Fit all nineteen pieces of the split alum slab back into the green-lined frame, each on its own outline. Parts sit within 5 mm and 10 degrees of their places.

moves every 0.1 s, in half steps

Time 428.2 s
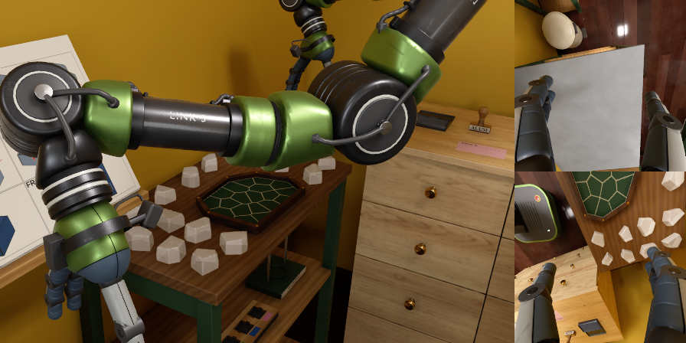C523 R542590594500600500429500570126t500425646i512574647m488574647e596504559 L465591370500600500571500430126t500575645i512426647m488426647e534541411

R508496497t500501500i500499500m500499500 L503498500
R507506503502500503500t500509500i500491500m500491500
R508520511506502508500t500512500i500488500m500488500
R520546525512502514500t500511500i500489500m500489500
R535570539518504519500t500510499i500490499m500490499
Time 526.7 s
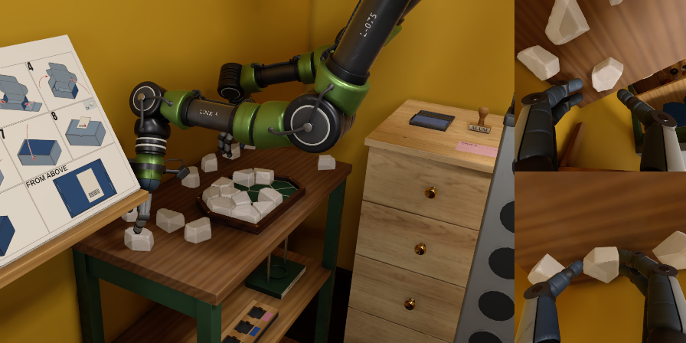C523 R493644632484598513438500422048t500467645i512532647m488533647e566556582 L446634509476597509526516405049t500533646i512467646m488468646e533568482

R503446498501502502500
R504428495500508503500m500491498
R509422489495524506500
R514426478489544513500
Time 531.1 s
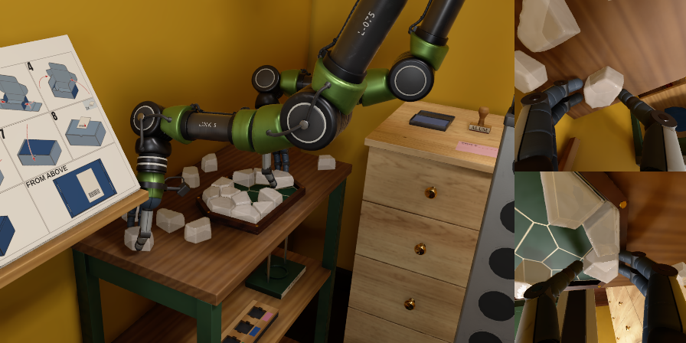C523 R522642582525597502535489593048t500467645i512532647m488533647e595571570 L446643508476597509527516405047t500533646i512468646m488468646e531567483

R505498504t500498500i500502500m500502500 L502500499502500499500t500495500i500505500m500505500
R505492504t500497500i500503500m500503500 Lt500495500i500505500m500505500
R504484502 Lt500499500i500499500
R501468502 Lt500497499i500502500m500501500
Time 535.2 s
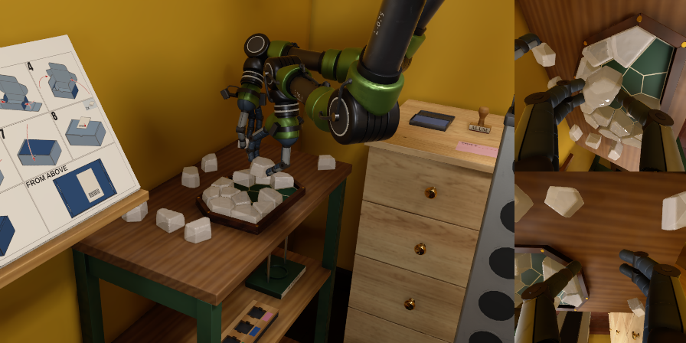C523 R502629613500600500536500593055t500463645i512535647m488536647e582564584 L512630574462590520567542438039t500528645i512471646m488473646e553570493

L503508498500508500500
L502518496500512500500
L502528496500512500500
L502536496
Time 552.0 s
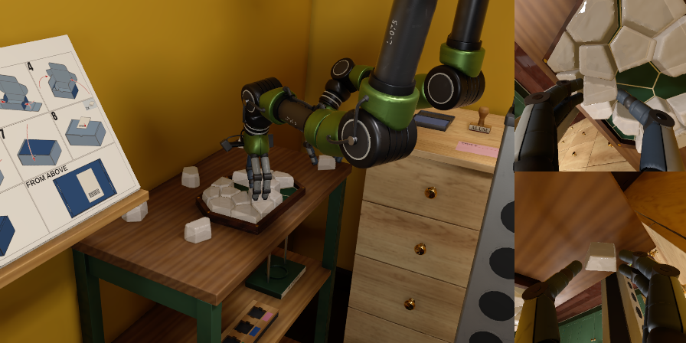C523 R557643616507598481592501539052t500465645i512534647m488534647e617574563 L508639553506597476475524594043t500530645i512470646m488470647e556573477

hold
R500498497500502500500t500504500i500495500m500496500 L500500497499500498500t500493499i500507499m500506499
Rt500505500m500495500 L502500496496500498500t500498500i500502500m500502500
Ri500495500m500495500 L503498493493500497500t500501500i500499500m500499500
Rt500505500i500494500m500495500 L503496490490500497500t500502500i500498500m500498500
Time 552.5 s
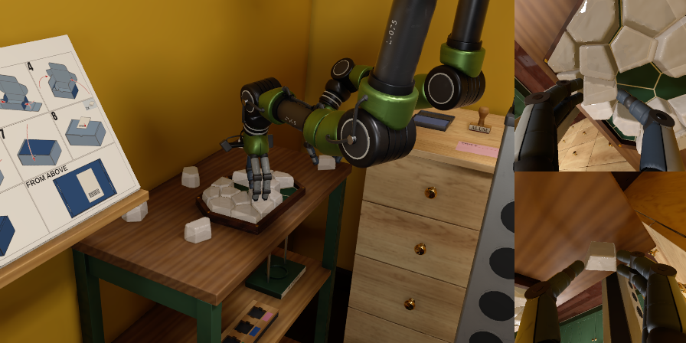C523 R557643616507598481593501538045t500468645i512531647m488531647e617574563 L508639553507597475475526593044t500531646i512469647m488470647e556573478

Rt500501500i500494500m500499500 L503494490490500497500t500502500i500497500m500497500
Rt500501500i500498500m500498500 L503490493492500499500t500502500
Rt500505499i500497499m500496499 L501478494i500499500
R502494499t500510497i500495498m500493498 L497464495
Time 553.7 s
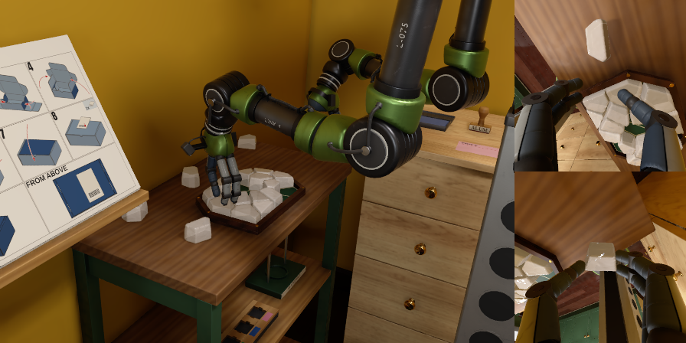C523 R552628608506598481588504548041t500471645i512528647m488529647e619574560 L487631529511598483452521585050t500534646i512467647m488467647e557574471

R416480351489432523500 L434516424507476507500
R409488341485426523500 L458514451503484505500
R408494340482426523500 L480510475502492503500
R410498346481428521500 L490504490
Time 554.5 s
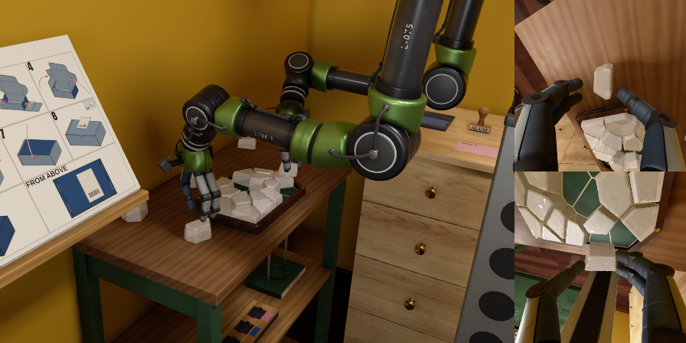C523 R528627565504595470535527590041t500471645i512528647m488529647e611574565 L477634519510599488442516580050t500534646i512467647m488467647e558574469

R491512484
hold
R500502500498498501500
hold
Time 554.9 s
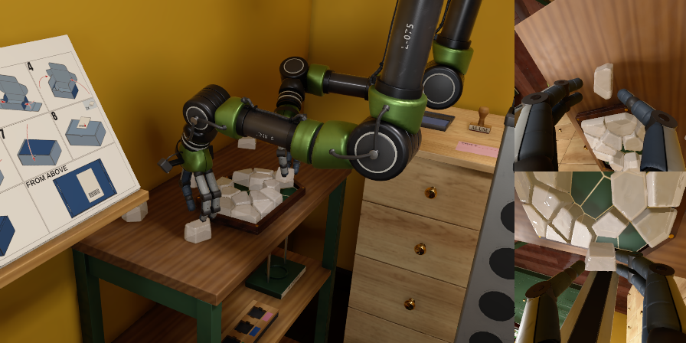C523 R526629563504595469532528590041t500471645i512528647m488529647e610574565 L477634519509599488442516580050t500534646i512467647m488467647e558574469

hold
R502498499
R502500499500502500500 L502502499t500499500i500501500m500501500
R503504498 L502506499t500495499i500504499m500504499
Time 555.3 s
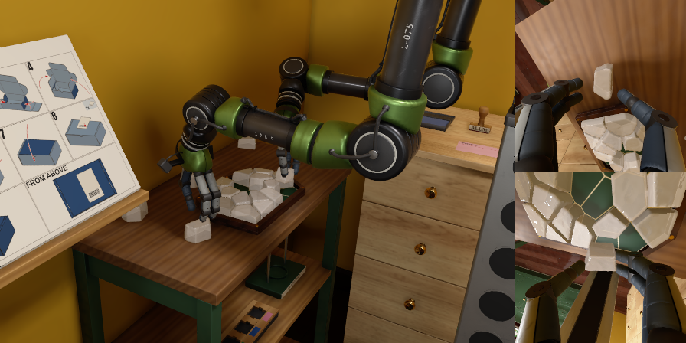C523 R526629564504595468532529590041t500471645i512528647m488529647e610574566 L477634519509599488442516580050t500534646i512467647m488467647e558574469

R504514499502504499500 L502514499t500497500i500504500m500504500
R504524499 L502524499i500502500m500502500
R504534499 L502532499498498501500t500495499i500505499m500505499
R502540499 L502538499t500499500i500501500m500501500
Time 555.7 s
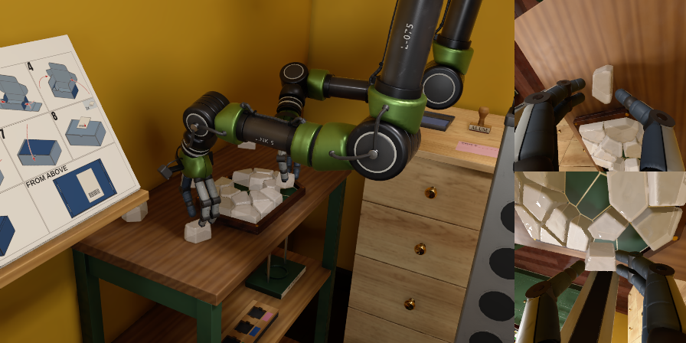C523 R527633563504595469534528590041t500471645i512528647m488529647e610574565 L477638519509599487442516580041t500529645i512472646m488471646e558574470

R502540499 L502534499t500495499i500504499m500504499
R502534499 L502526499500500500500t500499500i500501500m500501500
R502524499 L502516499t500495500i500504500m500504500
R502514499 Lt500502501i500499501m500499501
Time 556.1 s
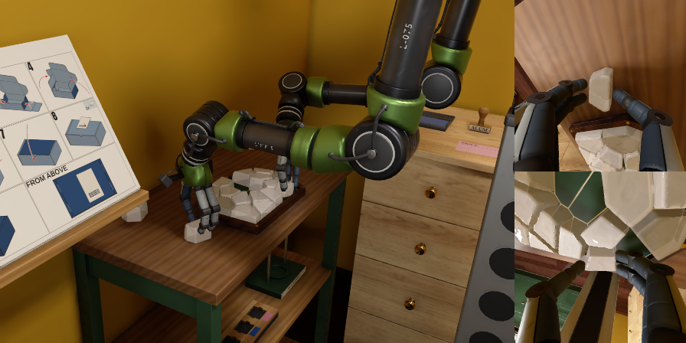C523 R527639563504595469534528590041t500471645i512528647m488529647e609574566 L477642519509599487442516580035t500526645i512474646m488474646e557574470

R502508499
hold
L503500500m500499500
hold
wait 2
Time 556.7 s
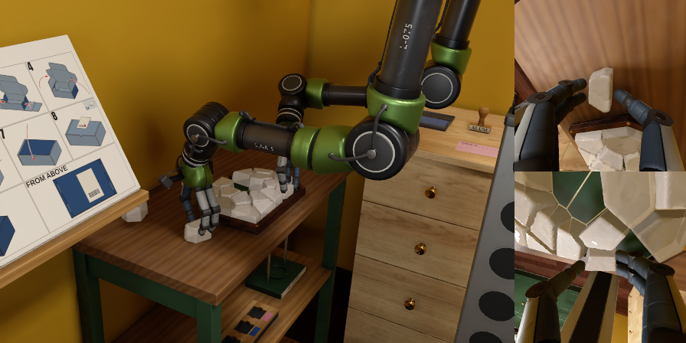C523 R527640563504595469534528590041t500471645i512528647m488529647e609573566 L477642519509599487442516580040t500529646i512473647m488472647e557574470

Rt500507499i500494499m500493499 Lt500496500i500505500m500504500
R500498497498502501500t500502500i500498500m500498500 Lt500495500m500505500
R499498496497500502500t500499500i500501500m500501500 Lt500495500i500505500m500505500
R498498494495500503500t500498500i500502500m500502500 Lt500495500i500505500m500505500
R498494494i500502500m500502500 Lt500495500i500506500m500505500
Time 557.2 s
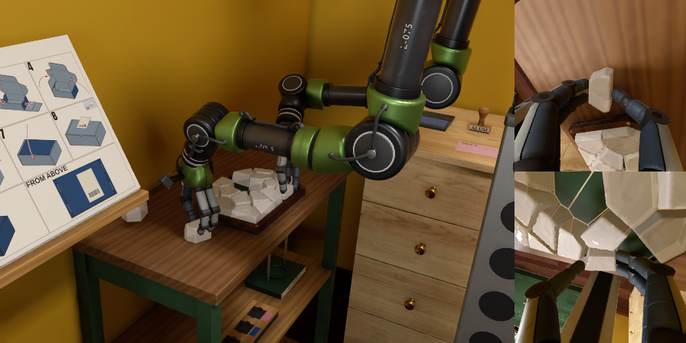C523 R526639563503595468534529589044t500469645i512530647m488531647e609573566 L477642519509599487442516580030t500524646i512477647m488477647e557574470

R499488496497500502500 Lt500499500i500501500m500501500
R500474497 L502498499t500496499i500503499m500503499
R500460503501500502500i500502500 L502496499t500492497i500506498m500506498
R494446519508492504500t500499500 L502488499t500489496i500508497m500508497
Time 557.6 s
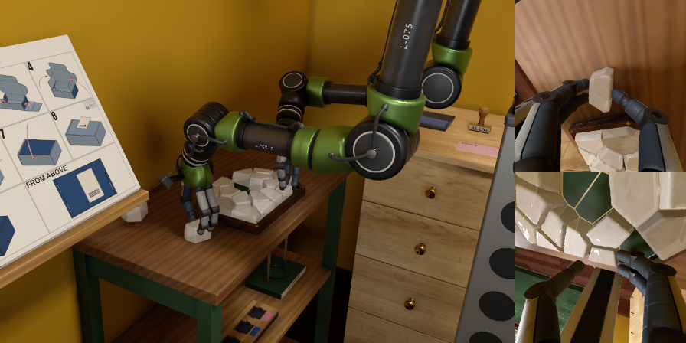C523 R526636562502594467533531589046t500468645i512531647m488532647e610574566 L477642519509599487442516580029t500524646i512478647m488478647e557574470

R485440540517482507500 L502476499
R471448572535464512500 L502454499i500509498m500508498
R458460603550448516500 L503436500500504500500t500490497i500509498
R450474624565430522500 L506426508500518500500
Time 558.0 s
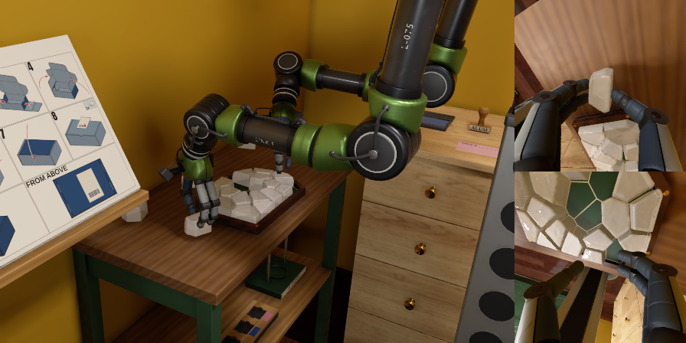C523 R522628572501598482517518597047t500468645i512532647m488532647e605573568 L477637519509599487442516580027t500523645i512478647m488478647e558574469

R449482635573416527500 L512426516497538500500
R454486636575404530500 L517442527493568497500
R460490634571396531500 L525460536490594497500
R465492630560390526500 L530478545488616496500
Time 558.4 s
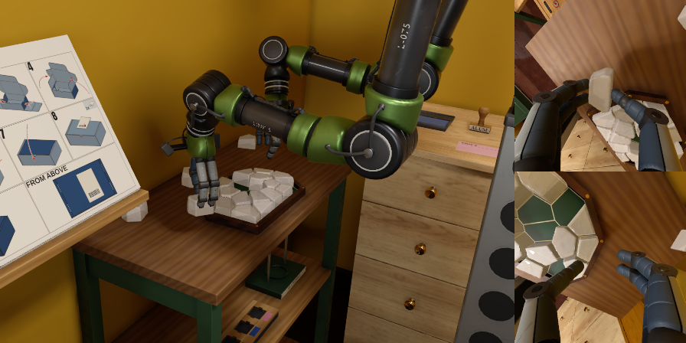C523 R514626595484597518470478593047t500468645i512532647m488532647e598572570 L479627522505598482468519593027t500523645i512478647m488478647e556574471

R469498630548384520500 L533488550486628498500
R473502627533378508500 L533494550484634502500
R475508623523376498500 L533494550483636507500
R479512618514374485500 L534494547483636510500
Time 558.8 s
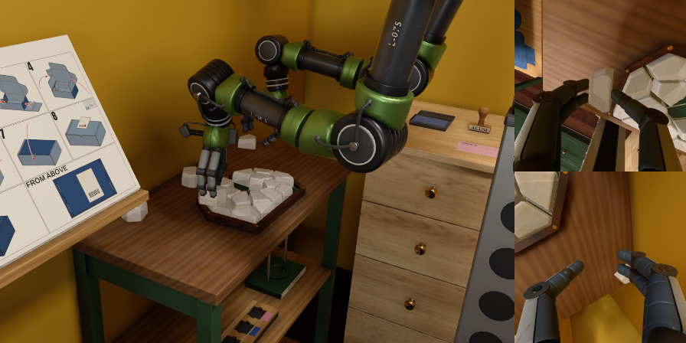C523 R508626615463590520425457550047t500468645i512532647m488532647e593570575 L484626529488596475536528589027t500523645i512478647m488478647e552573475

R483514610513374476500 L534494544485634513500
R484514602512374469500 L533494543487634516500
R487514595512374465500 L532494541491634519500
R488512590513372464500 L532496538494636519500
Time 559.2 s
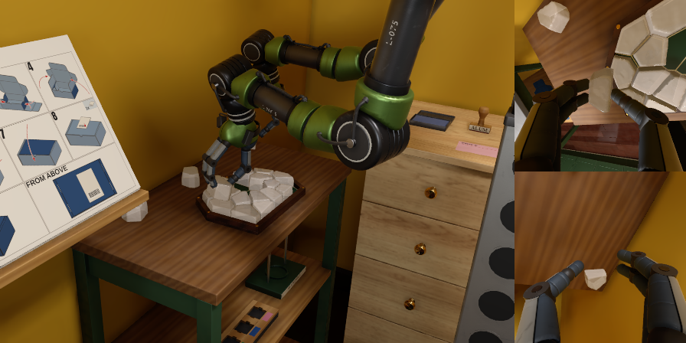C523 R504629632468595501406468486047t500468645i512532647m488532647e580563585 L488625537464592485583539540027t500523645i512478647m488478647e554573476

R489512584516372464500 L531496537496636518500
R491512580518372467500 L530496535499636516500
R492514575521374471500 L527496535501636512500
R492516565520384476500 L526498533501636509500
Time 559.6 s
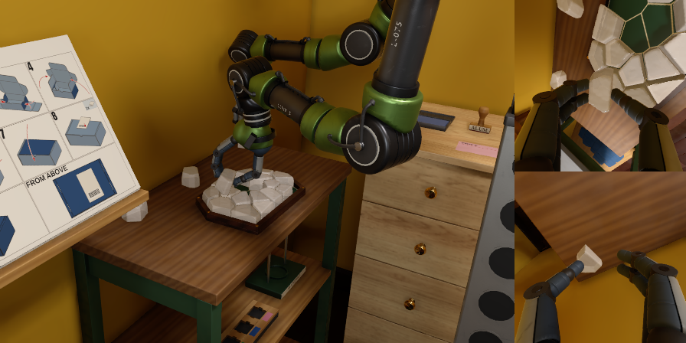C523 R503631646489599494434488426047t500468645i512532647m488532647e570556591 L492624544455588516584547473027t500523645i512478647m488478647e558574473

R493518552518402480500 L524498534503636508500
R496518535514428488500 L523498533502636506500
R498516521510454493500 L522498534499636506500
L520498535498636504500
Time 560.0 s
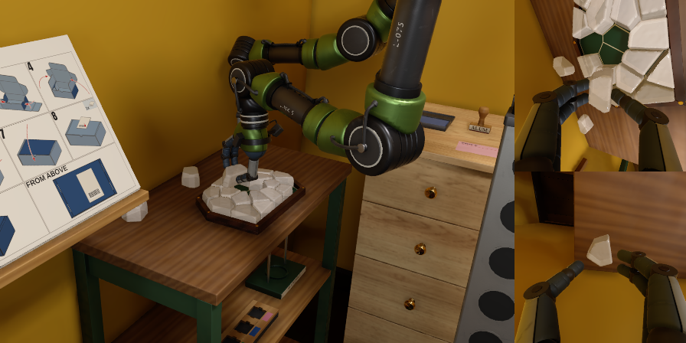C523 R502634653500600499473499404047t500468645i512532647m488532647e569555593 L496624550475586544542551425027t500523645i512478647m488478647e558574472

L520500535497636502500
R500500500 L518500536495636503500
L518500536495638503500
L518500536495638506500
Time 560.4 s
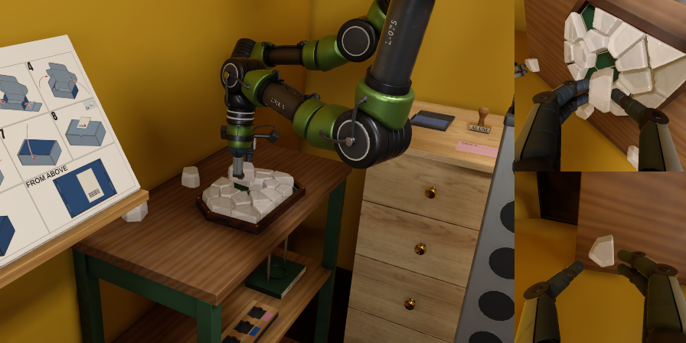C523 R502635654500600500477500403047t500468645i512532647m488532647e569555592 L500625556510587548478549416027t500523645i512478647m488478647e553573478

L518500536495638506500
L520502535495634506500
L519504533496626508500
L515510528497608507500
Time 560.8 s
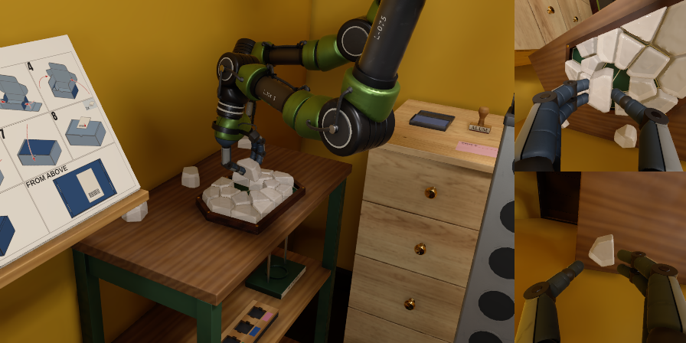C523 R502635654500600500477500403047t500468645i512532647m488532647e569555592 L503625562537589527425546452027t500523645i512478647m488478647e548571486

L513516522499584506500
L509520513500554503500
L506518505501530502500
L503512500
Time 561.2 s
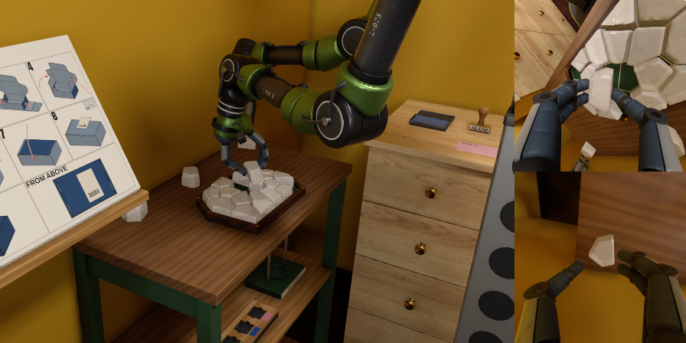C523 R502635654500600500477500403047t500468645i512532647m488532647e569555592 L505628565542590511412544483027t500523645i512478647m488478647e546569490

hold
hold
hold
hold
R500502497t500497501i500502500m500502500 L500502497
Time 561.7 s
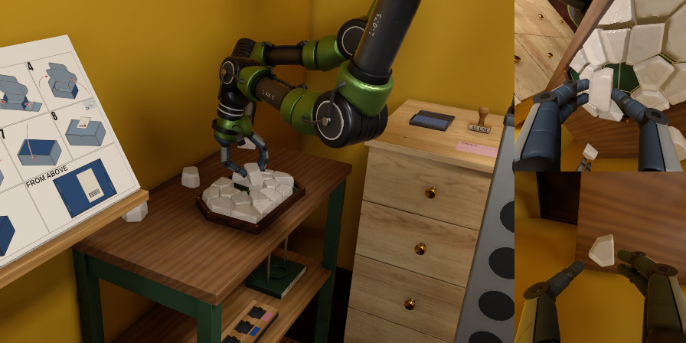C523 R502635654500600500477500403047t500468645i512532647m488532647e569555592 L505629565542590511411544485027t500523645i512478647m488478647e547570490

R500508497 L500508497500498500500
R499518496500498500500 L502520496500496500500
R499526496t500499500 L502530496
R501534494 L500538497
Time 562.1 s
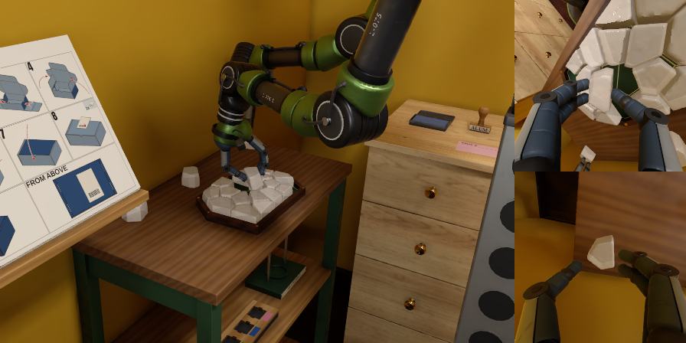C523 R502638653500600500478500403052t500465646i512534647m488533647e568554593 L505633564542590512412544484027t500523645i512478647m488478647e547570490

R502534496 L502540499
R502528496 L502534499
R502518499 L502528499
L502518499
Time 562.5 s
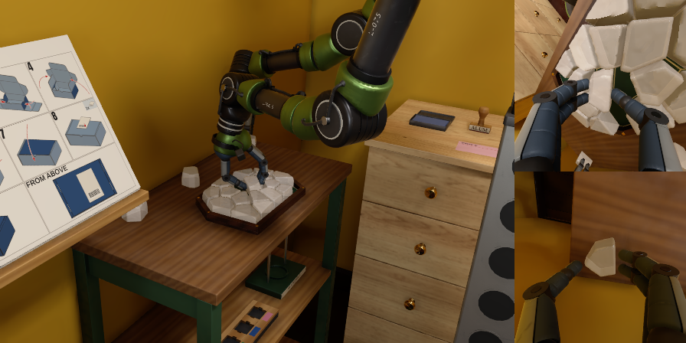C523 R502643653500600500478500402052t500465646i512534647m488533647e566552594 L505639565542590512412544484027t500523645i512478647m488478647e546569490

R503504498 L502510499
hold
L502502496
hold
L500502497500500500500
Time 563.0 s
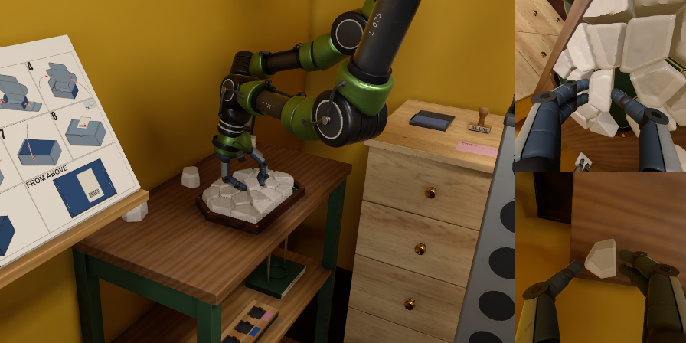C523 R502643653500600500478500403052t500465646i512534647m488533647e565551595 L505639565542590512411543484027t500523645i512478647m488478647e546569490

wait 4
R500496497
hold
L502500496
hold
R503496498
hold
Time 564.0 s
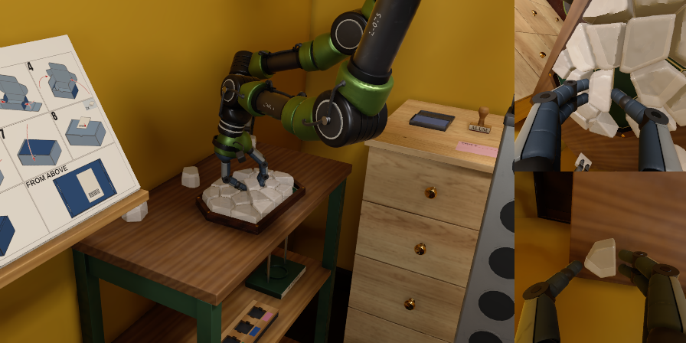C523 R502643653500600500478500402052t500465646i512534647m488533647e565552594 L505639565541590511411543484027t500523645i512478647m488478647e546569490

Lt500491498i500510497m500509498
Rt500505500i500495500m500495500 Lt500495499i500505499m500504499
L502500496502498496500t500499500i500500501m500499500
Rt500505500i500495500m500495500 L503500498501498492500t500501500i500498500m500498500
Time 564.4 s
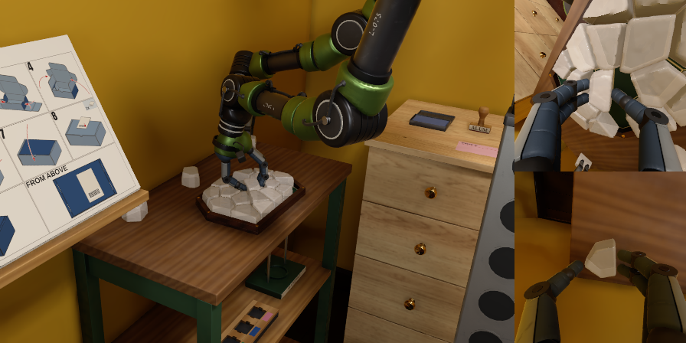C523 R502643653500600500478500403046t500468646i512531647m488531647e566552594 L505639565542590512411543484028t500523646i512478647m488478647e546569490

Rt500506500i500494500m500495500 L506498498505498487500t500503500i500497500m500497500
Rt500501500i500494500m500495500 L507496500504500485500i500498499
Rt500502499i500499499m500499499 L506494498504500485500
Rt500505498i500497499m500496499 L504484499504500488500t500502500
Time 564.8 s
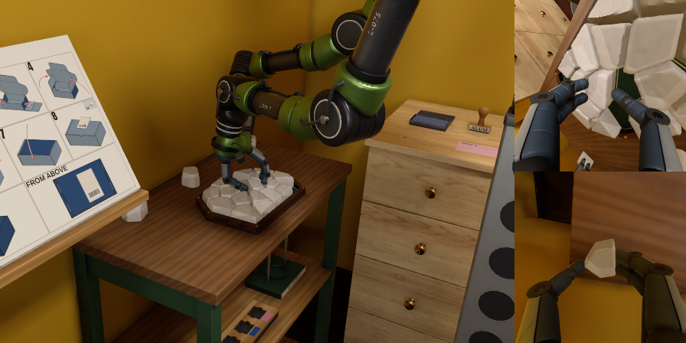C523 R502643653500600500478500403042t500469646i512528647m488528647e566552594 L506639565547587513414549484033t500525645i512475647m488475647e545569491

Rt500510497i500495498m500494498 L503470498
R502492499t500512497i500492498m500492498 L492452496500498497500i500499500
R503482498 L477442489500494503500
R503466498t500510498 L447446477495486511500
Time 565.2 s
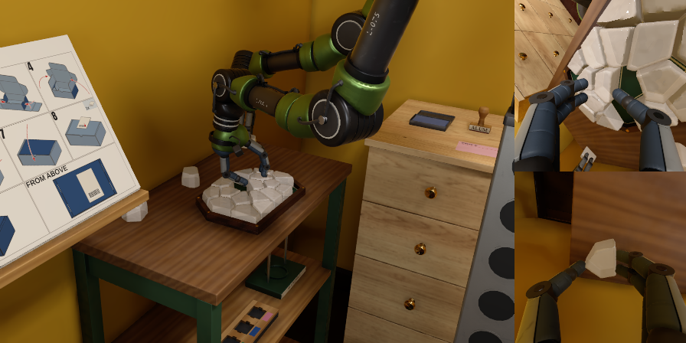C523 R502642653500600500478500403040t500471645i512528647m488528647e566552594 L505633565549586514416551484035t500526645i512474647m488475647e545569490

R502446496 L413462464492476520500
R505430489500508500500 L379480451490468527500
R508424477496520501500 L356496443486462532500
R516430457490544503500 L342506436483458534500
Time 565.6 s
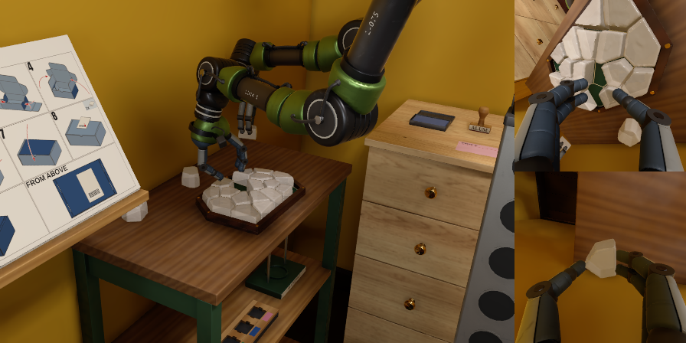C523 R502633652500600500474500403040t500471645i512528647m488528647e570556591 L488629558536592517414540468035t500526645i512474647m488475647e541568490

R525446431482572506500 L334512436478456535500
R536462408478596513500 L333514435476454535500
R544476390476612525500 L332514436474456533500
R548484378478620535500 L341514439475458530500
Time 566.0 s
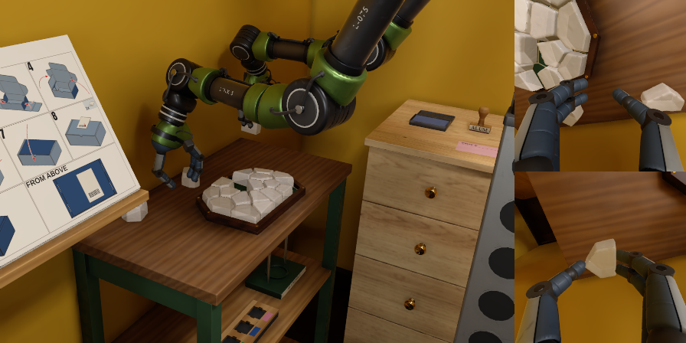C523 R506626640490599492436487425040t500471645i512528647m488528647e575560587 L461631548516598511419519444035t500526645i512474647m488475647e531564494

R552486370482624544500 L359516446477462526500
R553486364485626548500 L391516457481470521500
R556488357488624548500 L426514469486480515500i500501500
R556490355485624540500 L460510482
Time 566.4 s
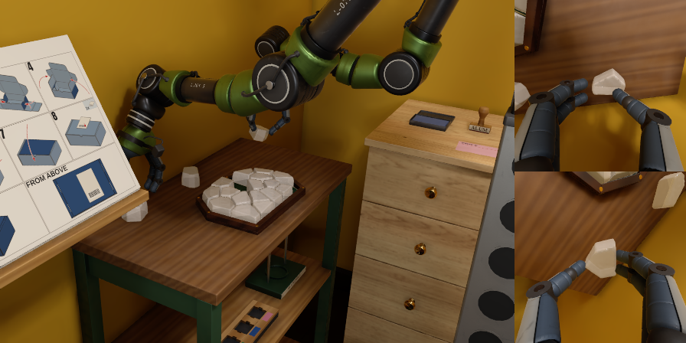C523 R513624619461592500409462482040t500471645i512528647m488528647e595570575 L441634541503600502430503429035t500526645i512474647m488475647e519556501

R557492349480622531500 L481504491495496506500
R554496349475620520500 L495502496498498504500
R554500349471618508500
R552506352469614495500
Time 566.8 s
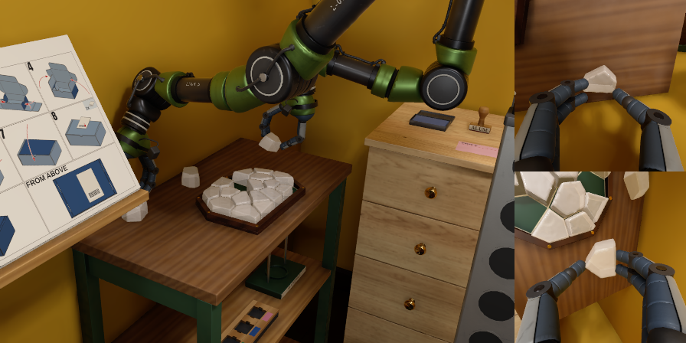C523 R521623596455587520424451543040t500471645i512528647m488528647e614574564 L438635539500600500431500428034t500526645i512475647m488475647e516554502

R550510359469610480500 L502498499
R542518377472598471500
R534524400475580469500
R525528428480556472500
